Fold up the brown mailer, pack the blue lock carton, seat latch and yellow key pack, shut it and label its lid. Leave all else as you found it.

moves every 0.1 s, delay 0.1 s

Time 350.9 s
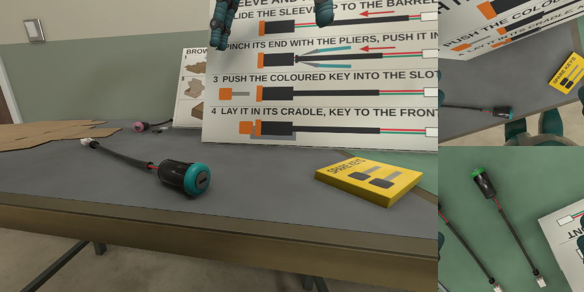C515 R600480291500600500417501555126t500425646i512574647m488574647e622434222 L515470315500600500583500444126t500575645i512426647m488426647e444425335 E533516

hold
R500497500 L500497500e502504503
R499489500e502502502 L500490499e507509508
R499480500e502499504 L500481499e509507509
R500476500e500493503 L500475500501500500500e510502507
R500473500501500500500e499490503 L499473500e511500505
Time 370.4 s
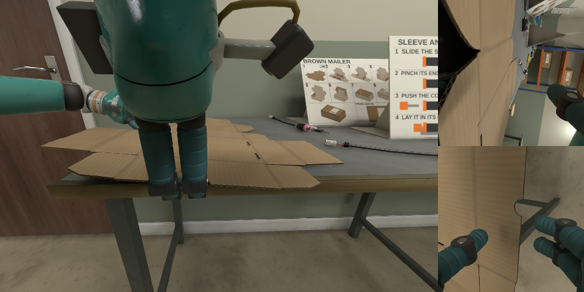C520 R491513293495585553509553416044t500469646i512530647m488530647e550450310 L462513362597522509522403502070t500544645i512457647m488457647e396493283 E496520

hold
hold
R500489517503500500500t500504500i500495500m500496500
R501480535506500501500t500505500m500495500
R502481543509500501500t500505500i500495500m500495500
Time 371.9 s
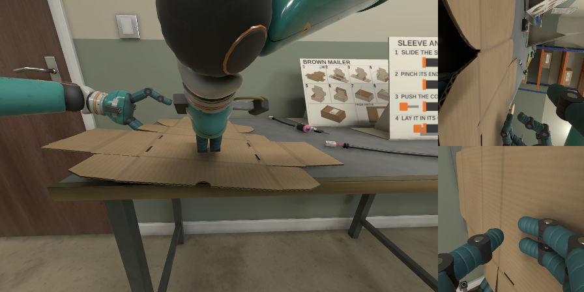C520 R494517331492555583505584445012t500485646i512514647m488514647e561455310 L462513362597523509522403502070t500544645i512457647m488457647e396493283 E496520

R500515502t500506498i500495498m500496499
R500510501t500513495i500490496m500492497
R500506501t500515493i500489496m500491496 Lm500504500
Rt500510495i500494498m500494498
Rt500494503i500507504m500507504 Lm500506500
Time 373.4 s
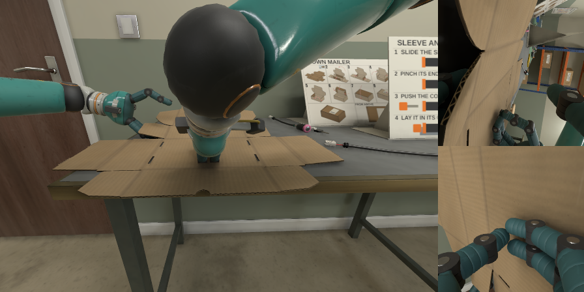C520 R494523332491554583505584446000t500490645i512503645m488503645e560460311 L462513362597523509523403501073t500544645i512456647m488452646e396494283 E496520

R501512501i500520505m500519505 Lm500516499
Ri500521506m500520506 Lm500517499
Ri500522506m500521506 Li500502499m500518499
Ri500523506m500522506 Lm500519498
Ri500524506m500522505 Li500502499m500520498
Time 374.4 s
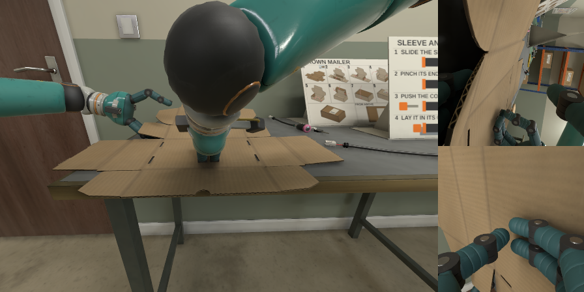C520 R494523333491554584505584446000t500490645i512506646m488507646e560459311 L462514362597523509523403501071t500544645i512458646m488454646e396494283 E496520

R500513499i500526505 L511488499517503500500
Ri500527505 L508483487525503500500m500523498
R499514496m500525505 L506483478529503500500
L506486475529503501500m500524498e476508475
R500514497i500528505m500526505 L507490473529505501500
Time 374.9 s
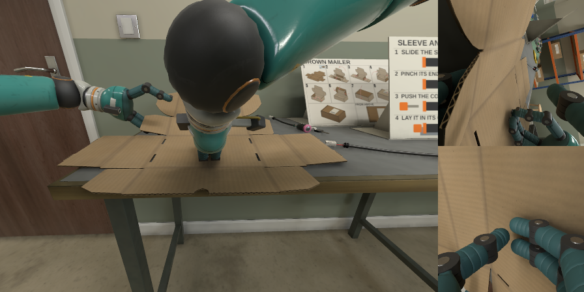C520 R494522333492554584505584446000t500490645i512507646m488507646e561459311 L464509358597521514525411462072t500544645i512456646m488454646e392496278 E496520

R500513498 L508493472529507501500m500525498
R500513498i500528505 L508497472528507501500m500526497
Rm500524505 L507500472528507502500m500527497
Ri500521503 L504505474528507503500m500522497
Ri500519503m500517503 L501510476528507504500m500514498
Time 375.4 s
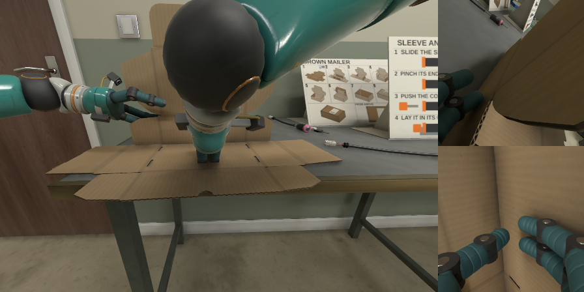C520 R493522333491554583505584446009t500490645i512515648m488516649e560459311 L466508343597518515522450416063t500544645i512457646m488470645e383503264 E496520

Ri500518503m500515503 L501514475527506504500m500508499
R502514500i500516503m500514503 L500516475525505503500m500504499
Ri500515502m500512502 L500512483515504502500m500501500
Ri500514502m500512502 L500505494505502501500m500498500
Ri500514502m500511502 Lm500499500
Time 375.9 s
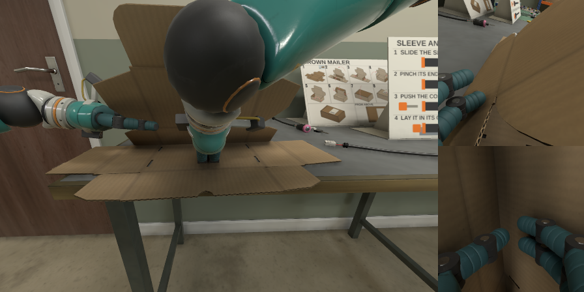C520 R494523332491554583505584446007t500490645i512514648m488514648e560459311 L466512333597517515517483403065t500544645i512457646m488467646e381509256 E496520

Rt500499500i500513503m500511502 Lm500499500
Ri500513503m500510502 L499502502497499500500t500496500i500505500m500503500
Ri500512503m500510502 L498497509488496498500t500488500i500512500m500501500
R501513501m500510502 L497492518477493497500t500488500i500512500m500500501
Ri500512503m500509502 L497492524472492496500t500496499i500502500m500504500
L497495526472493495500t500490497i500506499m500513498e502484519
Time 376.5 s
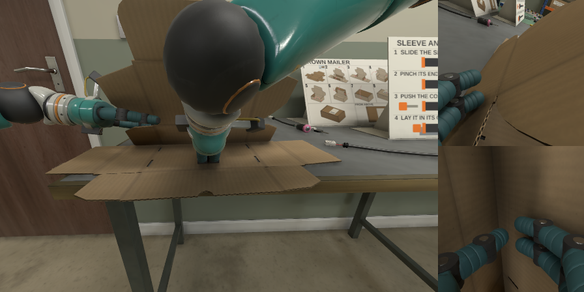C520 R494523332491555583505584446005t500489646i512511648m488511647e560459311 L465510337597517516521467408052t500535646i512466646m488466646e381507258 E496520

R501513502i500513503 L498498525472494495500t500481494i500513497m500521495
Rm500511503 L497500525472494495500m500517495
Rm500511503 L497502525471494495500t500506502i500499501m500495501
Ri500514503 L497506526471495496500t500513505m500490503
R501512503m500512503 L497511526471496496500t500514505m500489503
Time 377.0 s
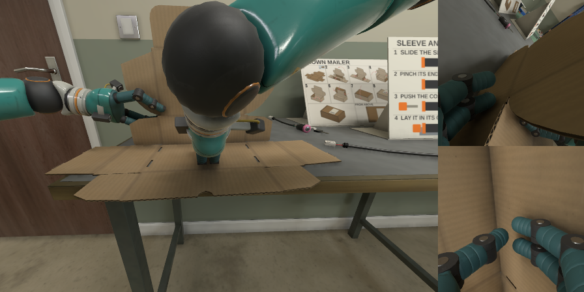C520 R494524332491555583505584445003t500489646i512509647m488509647e560460311 L464509350597518518525423441026t500521642i512477644m488478644e384500269 E496520

R501513503 L492512525473497497500t500505502i500497501m500495501
L475507515482498498500t500500499m500500499
Ri500515503 L456500504492499500500t500498499m500502499
L450494492495499502500
Rm500514504 L456490482494499505500m500501500
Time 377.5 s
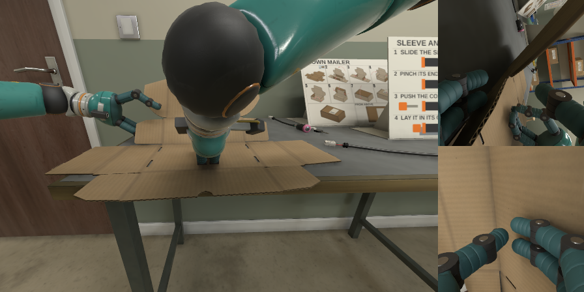C520 R493524332491555583505584445002t500489646i512508646m488508646e560460311 L454512358597520514523406475045t500532645i512470647m488469646e388495276 E496520

Ri500517504 L469486467490499510500
L484483455486499514500e459462463
Rm500515504 L499483452484499517500e466453467
Ri500518504 L510487458484498520500e479453480
L529494477489498522500
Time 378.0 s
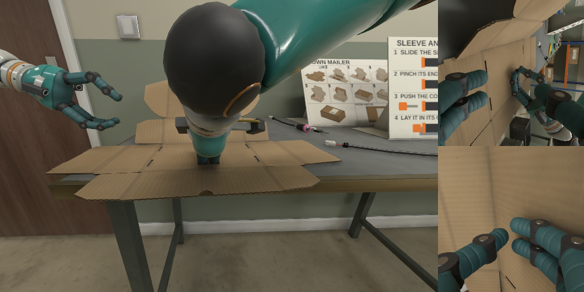C520 R494524332491555583505584445002t500489646i512507646m488508646e560460311 L440505339590543510543410495044t500531645i512470647m488470646e370479261 E496520

R501513503m500515504 L545502495493499522500
Ri500519505m500516504 L553505506496500522500
L554507510497501521500
L553508511498500520500
Ri500519504m500516504 L549510510498499518500
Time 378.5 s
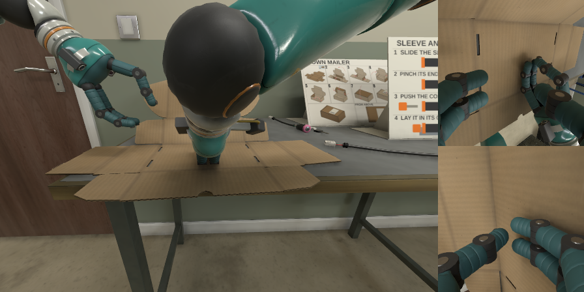C520 R494524332491555583505584445002t500489646i512508646m488508646e560460311 L462506334565576505576435505044t500531645i512470647m488470646e377468274 E496520

L540515508499500513500
Rm500517504 L528520506499500508500
L517523504
Ri500520504 L512523502500500501500
L509524502
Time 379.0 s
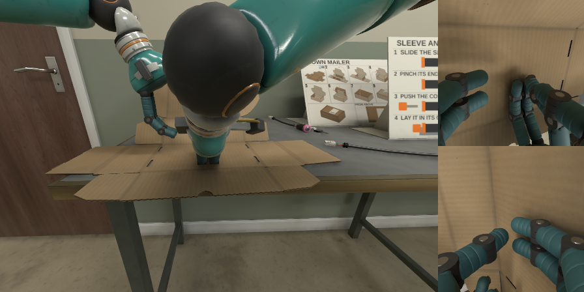C520 R494524332491555583505584445002t500489646i512508647m488508647e560460311 L481514337547588503588453507044t500531645i512470647m488470646e394468289 E496520

L508522502
L505515502
Rm500517504
hold
hold
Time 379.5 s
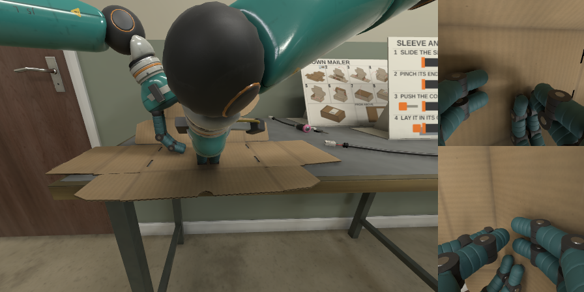C520 R494524332491555583505584445002t500490645i512508647m488509647e560460311 L485522337547588504588453507044t500531645i512470647m488470646e397472291 E496520

Rm500518504
hold
Ri500521505 L499503503
Rt500499501
Ri500521504
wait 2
L500503502
L500506502i500498500m500499500
L500509502m500498501
L500511501i500497501
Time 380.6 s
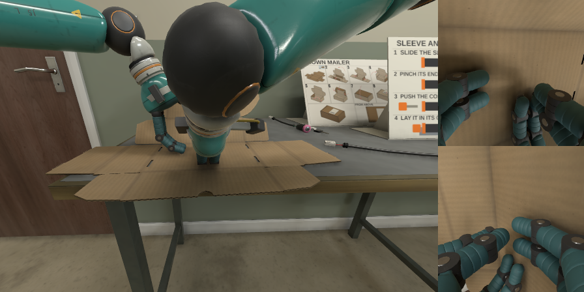C520 R494524332491555583505584445002t500490646i512509647m488509647e560460311 L484523337547588504588453507043t500531645i512472646m488471646e397473291 E496520

Rt500498500 L500513501
L501514501t500499500i500495502m500495502
L501514502i500493502
Lm500492503
Rm500518504 Li500490503m500491503
Li500489503m500489503
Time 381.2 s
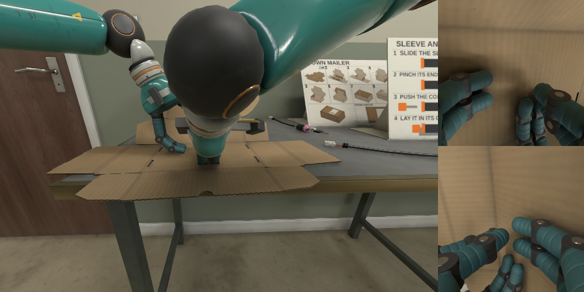C519 R494524332491555583505584446003t500489645i512509647m488509647e560460311 L484524337546589504588454507039t500531645i512475645m488475645e397473291 E496520

Li500488504m500488504
R502510501t500490500i500529502m500527502 L502514501i500487503m500487504
R503502497t500479500i500540500m500537500 L502516501i500486503m500487504
R506495488499500499500t500471500i500545498m500542498 Li500486503m500486504
R509494478496500499500t500471500i500544496m500541496e501493500 Lt500501501i500485504m500485504
R511497470492500499500t500480499i500534495m500532496e503493500 Li500484504m500484504
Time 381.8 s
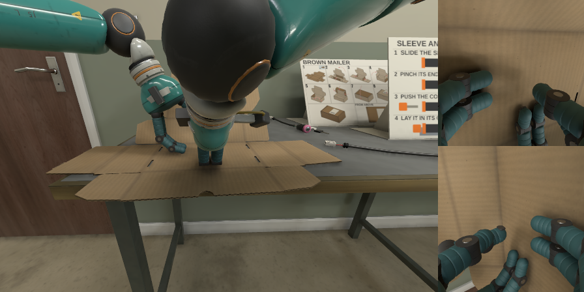C520 R495519329491555583505583445046t500469645i512532647m488532647e561458311 L484523337546589504588453507038t500530645i512474645m488474645e397473291 E496520

R513498464489500498500t500500501i500524496m500522497e502496499 Lt500501500i500483504m500483504
R514499462486501498500t500509502i500516498m500512499e503497499 L501516501i500482504m500482504
R513500462484501498500t500511501i500507500m500505500e506497500 Lm500482504
R512501462483501498500i500502501m500498501e505498500 Li500481503m500481504
R512501463482501498500i500496502m500488502e505499499 Li500481503m500481504
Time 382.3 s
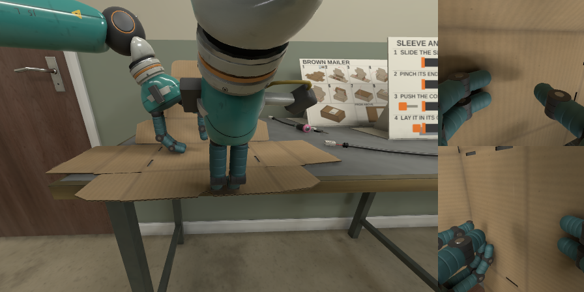C520 R501518309493573568507568427069t500467646i512554644m488553644e563455311 L484523337546589504588454507041t500531646i512473646m488473646e397473291 E496520

R510507470485501498500i500482503m500480502e506503501 L500517501i500480503m500480503
R506518482490500499500i500479502m500482502e501511500
R502524495i500482501m500487501 L500517501i500480502m500480503
R500522505 Li500480502m500479503
R499516512499500500500i500495500 Li500479502
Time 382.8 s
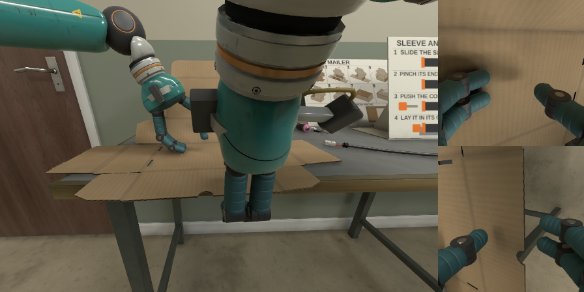C520 R505525298495584554507554416047t500469645i512534647m488532647e565458311 L484523337546588504588453507042t500531646i512472646m488472646e397473291 E496520

R499510517 L500516501m500479503
R499505520 Li500479502m500479503
R498502521 L499517501m500479502
R498501517
R499501509 Li500479502m500479502
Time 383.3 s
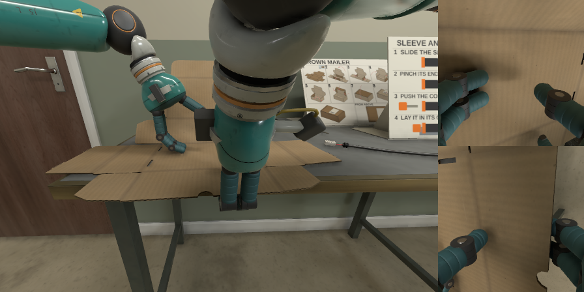C520 R504528306495585553507553416045t500469645i512531647m488530647e569461310 L485522337547588504588453507044t500531646i512470647m488471647e397473291 E496520

R500494502 L498517501
R500480496499500500500e499483499
R500470498497500499500e502475498 Lm500479502
R499468510494500499500i500498499m500499499e513472496 L498517501
R497472524491500499500i500498499m500498499
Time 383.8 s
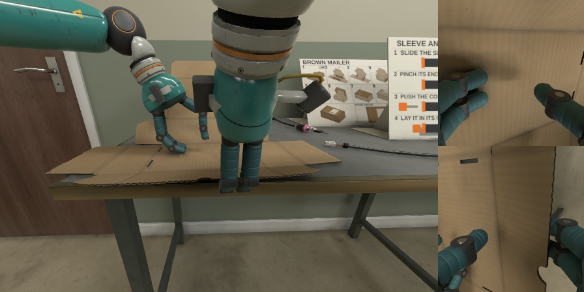C520 R504520306496586551508551414046t500469645i512532647m488532647e571455310 L485523337547588504588453507044t500531646i512470647m488470646e397473291 E496520

R496478533490500500500i500496499
R496486538491500500500m500495499
R496495541494500500500i500494499m500494499
R496505542i500493499m500494499
R496515539m500494499
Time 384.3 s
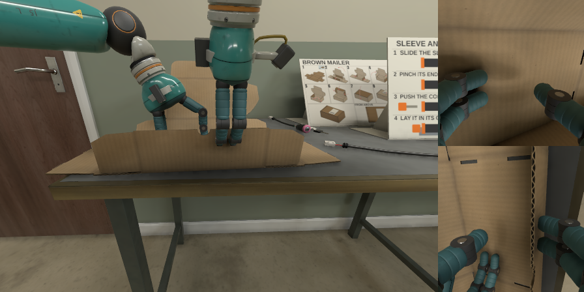C520 R503511323496593537508538408046t500469645i512532646m488532646e578448308 L485523337547588504588453507044t500531646i512470647m488470646e397473291 E496520

R497518530
R499512516i500495500m500495500
R500502502i500494500e498497500
R501493487 L498517500499500500500
R503488474
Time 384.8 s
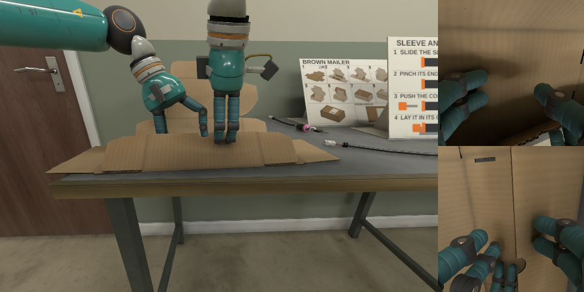C520 R502514330496593537508537408043t500469645i512529646m488529646e577450308 L485522338547588504588453507044t500531646i512470647m488470646e397472291 E496520

R503490466501501500500 Li500480502
R504490467502501499500i500499500m500499500
R505480474502500500500i500501500m500502500
R507473489498500499500i500503500m500503500e507480494 Le499508497
R509477508488500498500 Li500481502
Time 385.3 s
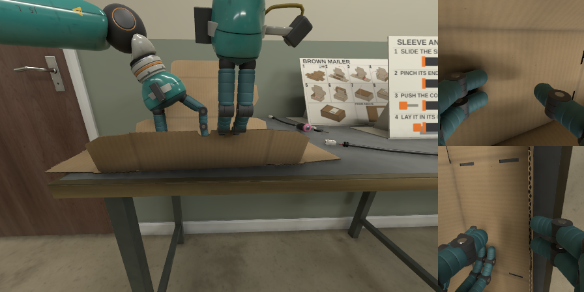C520 R504504315496592540508540409041t500469645i512527646m488527646e578445307 L485522338546588504588453507044t500531646i512470647m488470646e397472291 E496520

R510487524479500498500i500503500m500502500
R511502534473500498500
R509516535476500498500
R504531530485500499500
R500540523494500499500
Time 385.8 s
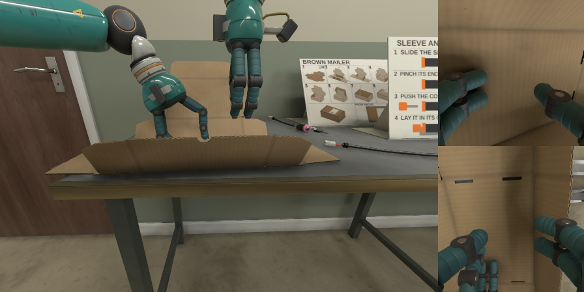C520 R509506328499600501508501400044t500469645i512530646m488530646e581448307 L485522337546588504588453507044t500531646i512470647m488470647e397473291 E496520

R499542519
R499537514500500500500
R500529508
R500521504
R499519501
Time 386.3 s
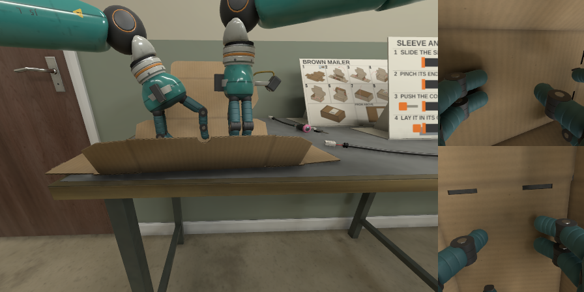C520 R509523333500600500508500400044t500469645i512530646m488530646e579457308 L485522337546588504588453507044t500531646i512470647m488470647e397473291 E496520

R499516501
R500509501 Li500482502
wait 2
R500508501i500500501m500501501
R500510501
R500513501
R500514501t500500501i500500502
R500515501
Rm500501502
hold
R500516501 Li500483502
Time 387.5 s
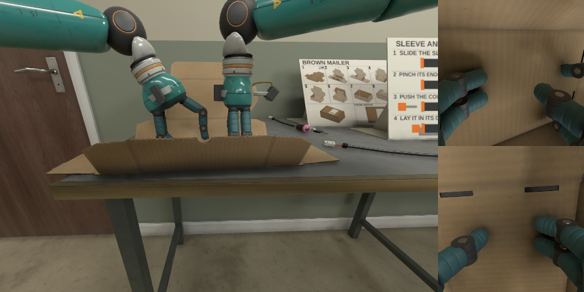C519 R509526334500600500508500400044t500469646i512530646m488530646e578460309 L485523338547588505588453506044t500531646i512470647m488470646e397473291 E496520

Ri500501502
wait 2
L496501500
L492486499499501499500
L482473497503505497500m500484501
R500515500m500501501 L471467494508510495500i500505499m500503500
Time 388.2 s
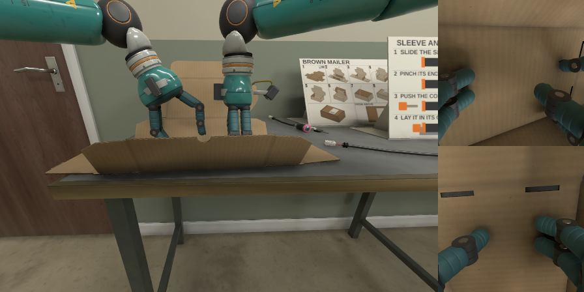C520 R509526334500600499508499400044t500470645i512531647m488531647e578459308 L481516336547588504588452503061t500531646i512454649m488452649e394470289 E496520

Rt500498500 L467476489513515493500i500514498m500515499
R500515500 L468487487516520492500i500514498m500517498
Ri500500501 L468492486517522491500i500509499m500512498
Rt500498501 L468493486517522491500
L469494485518522491500
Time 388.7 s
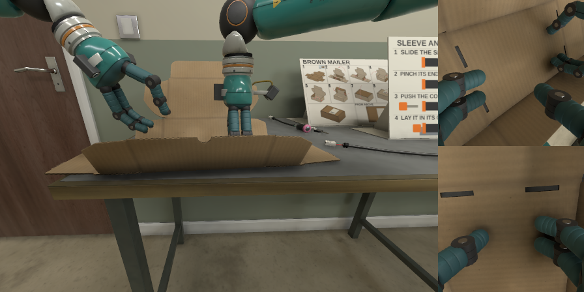C520 R509526334500600499508499400044t500470645i512530646m488530647e578460308 L465507330561579509576446464046t500531645i512468647m488468647e378469275 E496520

Rt500497501i500499502 L470495485518522491500e477498464
Rm500500501 L472499484519521492500
L475503483521520492500
L478509481522519492500
L480513480522518493500
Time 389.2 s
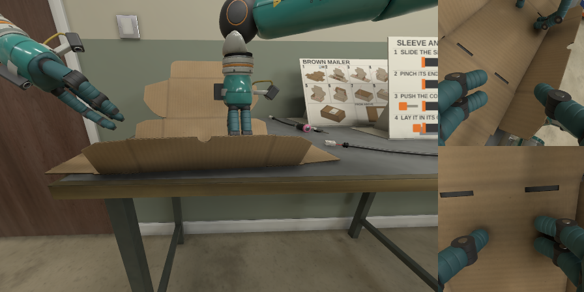C520 R509526334500600499508499400044t500469645i512530647m488530647e578460308 L449506319577562510542461418045t500531646i512470647m488469647e364469251 E496520

Rt500497501 L482516479523517493500
Rm500501501 L483518478524516492500
L485519478523516492500e495520471
L488519480523516493500e500540473
Ri500500501 L502519488517512495500e506551484
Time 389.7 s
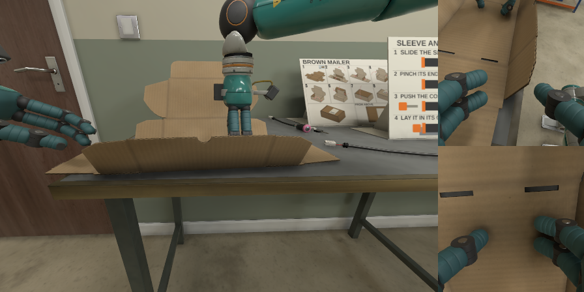C520 R509526333500600499508499400044t500469645i512530647m488530647e578460308 L442513308587548509514494401045t500531646i512470647m488469647e360473237 E496520

L518518499510507497500e512550499
L527512512505504499500e517544514
L526506522e517529525
Rt500496501 L519500530499500502500e514513532
L513495534498499504500e511501536
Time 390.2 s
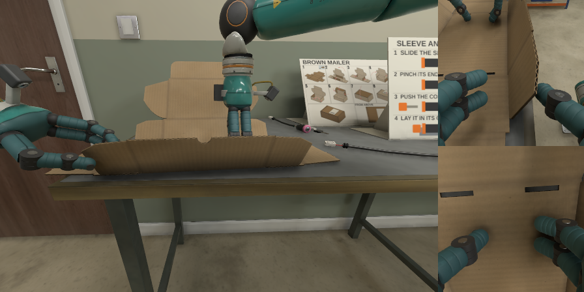C520 R509526334500600499508499400044t500469645i512530647m488530647e578460308 L452519313590543507504507400045t500531646i512470647m488469647e368498242 E496520

L513492535496498505500
L518492532493496506500
L527493524492497508500
L534496514492499510500t500498500
L537500504494502512500
